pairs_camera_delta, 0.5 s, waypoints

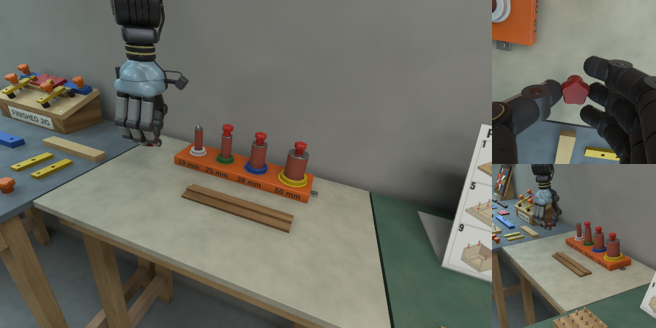R -243 -77 619, -10 86 51, -22 48 -85, 26, tips 0 -24 175, 30 18 177, 0 25 179, -30 19 177. Camera 384, 12 -86 -49

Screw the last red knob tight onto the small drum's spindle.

position x=+88 y=-65 z=+48 rotation rx=+0.1 ry=-8.1 rz=-3.9 grip=-15 thumb thumb_x=+0 thumb_y=+5 thumb_z=-1 index index_x=+0 index_y=+0 index_z=+0 middle middle_x=+0 middle_y=-9 middle_z=-2 ring ring_x=+0 ring_y=+0 ring_z=+0
